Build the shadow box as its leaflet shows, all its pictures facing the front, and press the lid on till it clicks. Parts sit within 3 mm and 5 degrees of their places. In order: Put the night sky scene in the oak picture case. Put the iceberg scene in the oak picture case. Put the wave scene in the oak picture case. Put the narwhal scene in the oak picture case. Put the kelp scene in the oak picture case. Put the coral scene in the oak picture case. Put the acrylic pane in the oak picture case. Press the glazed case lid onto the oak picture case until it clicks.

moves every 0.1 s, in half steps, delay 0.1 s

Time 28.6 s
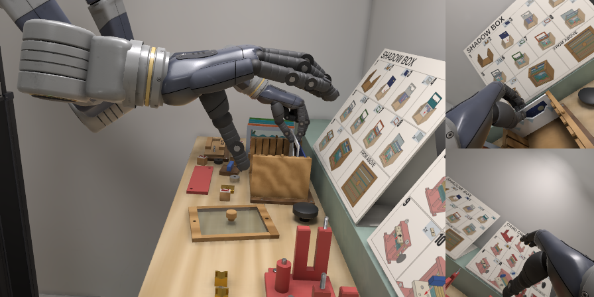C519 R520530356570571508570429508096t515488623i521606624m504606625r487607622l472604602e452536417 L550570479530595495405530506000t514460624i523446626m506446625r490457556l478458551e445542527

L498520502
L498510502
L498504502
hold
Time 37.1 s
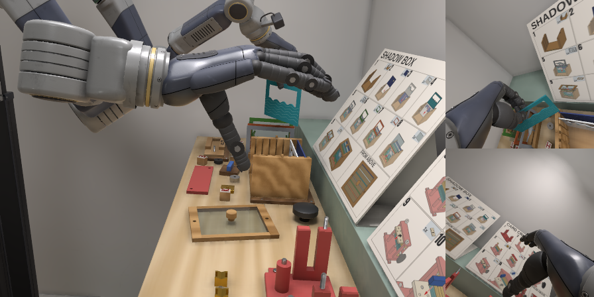C519 R520530356570571508570429508096t515488623i521606624m504606625r487607622l472604602e452536417 L545541505511599508415514450000t514460624i524447625m506446625r490458556l478458551e460535524

L500498437498536502500
L497498439498534500500
L497504439498534500500
L499512441498536502500
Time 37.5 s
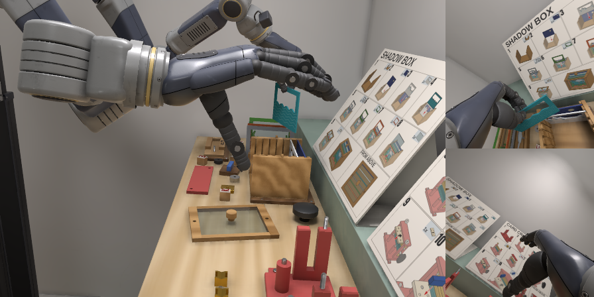C519 R520530356570571508570429508096t515488623i521606624m504606625r487607622l472604602e452536417 L545541491512599504404512474000t514460624i524447625m506446625r490458556l478458551e460535523

L498524451498536502500
L498532461498534502500
L498528475498526500500
L498516488498518500500
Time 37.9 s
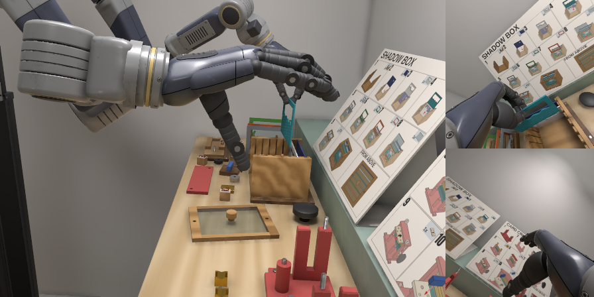C519 R520530356570571508570429508096t515488623i521606624m504606625r487607622l472604602e452536417 L546547481511599500401511500000t514460624i524447625m506446625r490458556l478458551e459536523

L499506496498510500500
hold
L498500502
hold
hold
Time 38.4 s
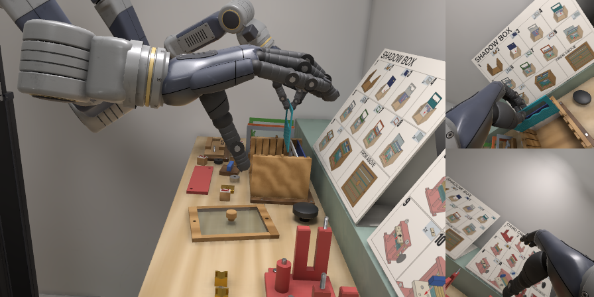C519 R520530356570571508570429508096t515488623i521606624m504606625r487607622l472604602e452536417 L546549479511599498401511506000t514460624i524447625m506446625r490458556l478458551e458536524

L498500502500498498500
L498504502500496498500
L498506500500496498500
L498506500500496498500
L498506502
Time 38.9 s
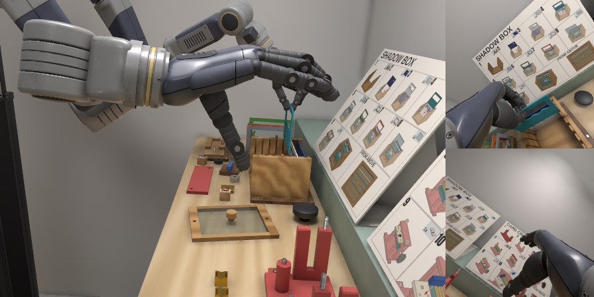C519 R520530356570571508570429508096t515488623i521606624m504606625r487607622l472604602e452536417 L546549479512599499401512504000t514460624i524447625m506446625r490458556l478458551e457537523

L498504502
L498506502
L498510502
hold
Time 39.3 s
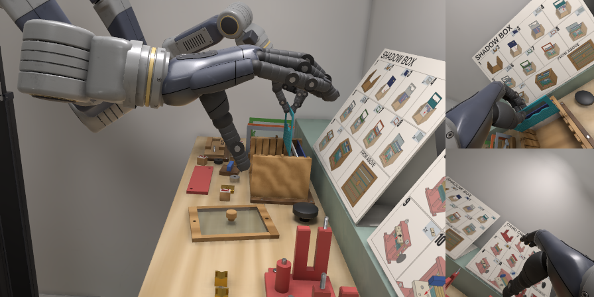C519 R520530356570571508570429508096t515488623i521606624m504606625r487607622l472604602e452536417 L546551479512599499401512503000t514460624i524447625m506446625r490458556l478458551e456538523

hold
hold
L498506500502500498500
L498514500502498498500
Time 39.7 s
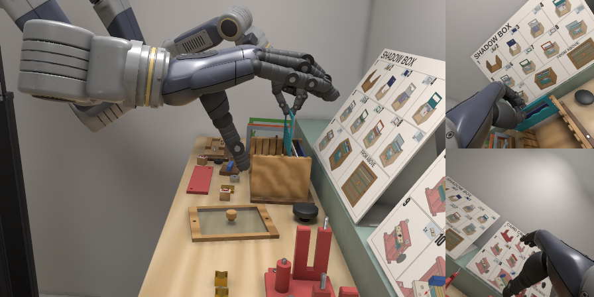C519 R520530356570571508570429508096t515488623i521606624m504606625r487607622l472604602e452536417 L546552479512599499401512503000t514460624i524447625m506446625r490458556l478458551e455538523

L496524499501498496500
L496536499499500492500
L496548501500500486500
L495556503499500482500
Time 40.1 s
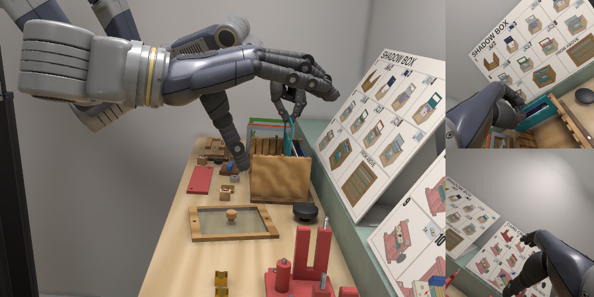C519 R520530356570571508570429508096t515488623i521606624m504606625r487607622l472604602e452536417 L546558479516599500401516503000t514460624i524447625m506446625r490458556l478458551e452540523

L493558503499500480500
L494556501499500478500
L496544501499500484500
L496532501498500489500
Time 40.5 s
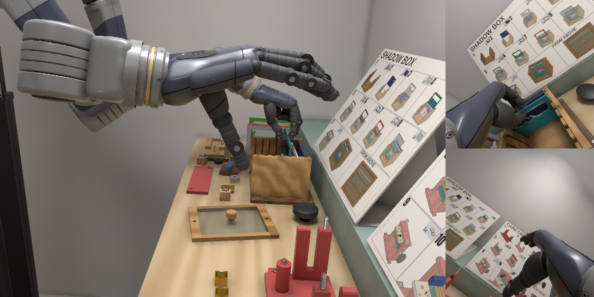C519 R520530356570571508570429508096t515488623i521606624m504606625r487607622l472604602e452536417 L546570479530595500405530503000t514460624i524447625m506446625r490458556l478458551e440545522

L498520502
L498510502500500498500
L498502500
L498500500
